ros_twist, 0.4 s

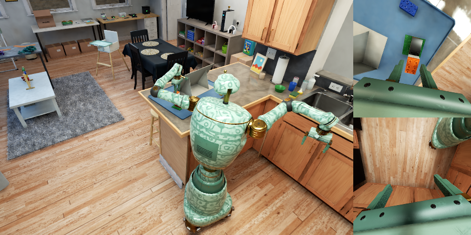R 207 -567 181, 0 0 -100, 0 100 0, 110. L 277 537 175, 1 0 -100, -100 -3 -1, 43. Base. Camera -1041 -422 1098, 64 47 -60, 59 -80 0

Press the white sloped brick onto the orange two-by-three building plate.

right_twist: {linear: {x: 0.000, y: 0.000, z: 0.000}, angular: {x: 0.00, y: 0.00, z: 0.00}}
right_gripper: {position: 0.110}
left_twist: {linear: {x: 0.007, y: 0.015, z: 0.079}, angular: {x: -0.02, y: 0.01, z: 0.92}}
left_gripper: {position: 0.043}
cmd_vel: {linear: {x: 0.000, y: 0.000}, angular: {z: 0.000}}
